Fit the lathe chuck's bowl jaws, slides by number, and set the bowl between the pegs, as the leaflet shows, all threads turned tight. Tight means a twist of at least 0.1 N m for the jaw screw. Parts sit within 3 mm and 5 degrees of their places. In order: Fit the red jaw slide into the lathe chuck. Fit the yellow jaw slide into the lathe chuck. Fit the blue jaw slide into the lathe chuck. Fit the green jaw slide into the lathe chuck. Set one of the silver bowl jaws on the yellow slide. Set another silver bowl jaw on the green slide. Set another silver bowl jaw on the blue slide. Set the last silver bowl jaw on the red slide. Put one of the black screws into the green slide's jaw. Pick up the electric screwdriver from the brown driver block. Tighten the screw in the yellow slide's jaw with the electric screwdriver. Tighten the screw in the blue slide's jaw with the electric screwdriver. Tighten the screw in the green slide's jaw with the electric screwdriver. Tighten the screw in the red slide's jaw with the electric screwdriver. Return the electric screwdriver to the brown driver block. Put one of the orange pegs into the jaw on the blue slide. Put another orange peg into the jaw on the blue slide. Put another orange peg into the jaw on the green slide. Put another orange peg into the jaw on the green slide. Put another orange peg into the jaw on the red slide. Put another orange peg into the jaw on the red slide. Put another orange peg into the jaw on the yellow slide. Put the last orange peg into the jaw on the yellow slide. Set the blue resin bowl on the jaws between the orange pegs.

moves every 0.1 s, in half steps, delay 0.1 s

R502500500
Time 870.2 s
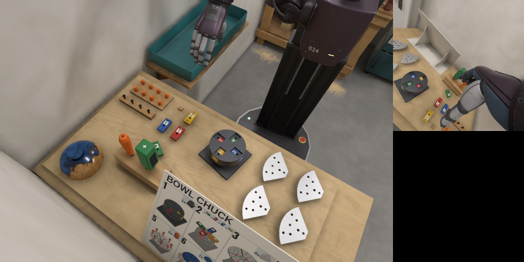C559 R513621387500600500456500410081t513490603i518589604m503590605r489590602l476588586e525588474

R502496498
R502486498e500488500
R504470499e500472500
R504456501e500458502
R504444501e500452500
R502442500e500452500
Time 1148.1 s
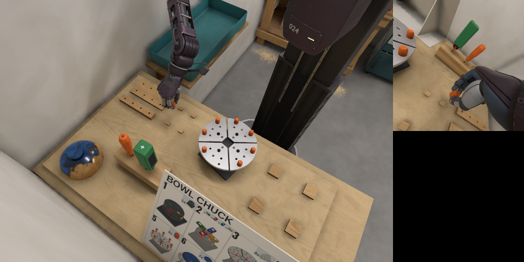C559 R484679384500600500441500420010t513526604i520548605m506548605r491535548l482534544e489616467

R577472401500488500500
R577476401500488500500
R575480401500488500500
R578484399500488500500e518504389
R580490399500488500500e527504389
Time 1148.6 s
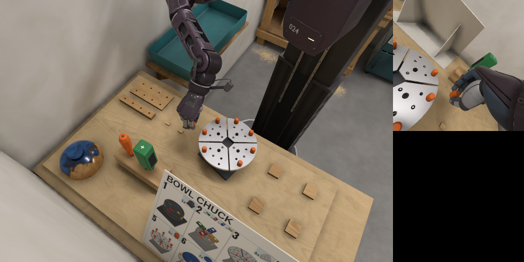C559 R500674362500600500449500414010t513526604i520548605m506548605r491535548l482534544e489618442

R578502399498488500500e534508394
R573518405498488500500e541516402
R558530425500490502500m499495497e540522423
R538536457500494502500
R519532480
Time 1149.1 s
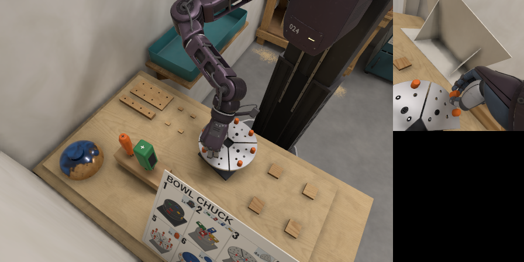C559 R519675337500600501458501409010t513526604i520548605m505548605r491535548l482534544e497620417

R507520495498498500500
hold
R502502500
hold
hold
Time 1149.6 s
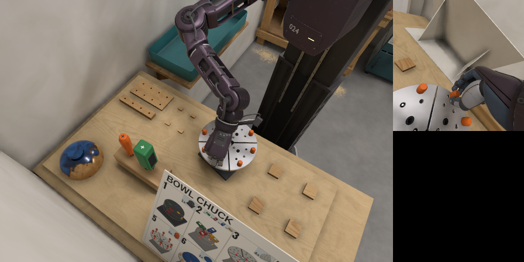C559 R521680334500600500460500409010t513526604i520548605m505547604r491535548l482534544e499623415

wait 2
R504506499
R504512497
R504516497
R504516499
hold
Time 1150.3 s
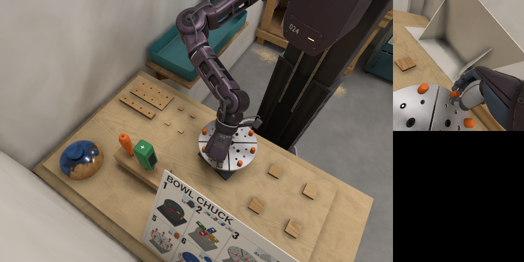C559 R521682333500600500460500409010t513526604i520548605m505547604r491535548l482534544e500625414

hold
R502500498
hold
hold
hold
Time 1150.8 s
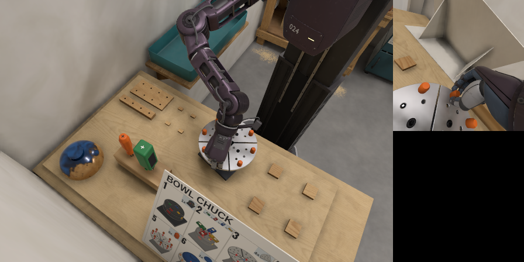C559 R521683333500600500460500409010t513525604i520548605m505547604r491535548l482534544e500626414

R504502501
R504504501t499505499i500498500m500497499
R502506500t500502500i500499500m500499500
Rt500499500i500501500m500501500
Rt500497500i500504500m500503500
